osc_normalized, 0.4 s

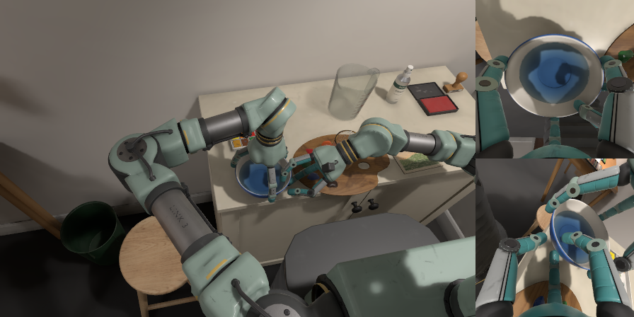R 393 59 856, -7 83 -55, 99 11 4, 29, tips 0 -23 147, 19 11 147, -21 11 147. L 435 119 864, 0 0 -100, 53 -85 0, 142, tips 0 81 146, 70 -40 145, -69 -39 146. Camera 24 279 1563, 55 -12 -83, -19 -98 2

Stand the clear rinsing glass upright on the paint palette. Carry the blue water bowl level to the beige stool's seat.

[0.000, 0.000, 0.000, 0.000, 0.000, 0.000, 0.94, 0.000, 0.040, 0.000, -0.037, -0.021, 0.001, 0.004, 0.000, -0.002, 0.000, 0.002, -0.001, 0.000, 0.000, 0.000, -0.79, 0.000, -0.119, 0.026, -0.238, 0.137, 0.030, 0.197, 0.112, 0.028]
